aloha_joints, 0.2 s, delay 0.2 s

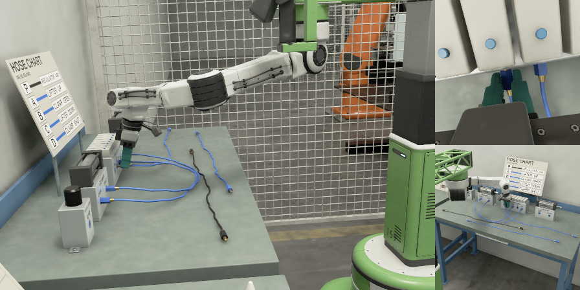R joints -32 81 95 78 -72 -73 -44, 922 -92 55, 25 -2 -97, -7 -100 0, 15. Torso joints 438. Base. Camera 778 1366 503, -11 -96 -27, -99 13 -4
[-0.567, 1.408, 1.654, 1.354, -1.253, -1.267, -0.772, 0.16, 0.438, 0.000, 0.000, 0.000]

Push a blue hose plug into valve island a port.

[-0.534, 1.402, 1.636, 1.275, -1.258, -1.257, -0.723, 0.00, 0.438, 0.000, 0.000, 0.000]
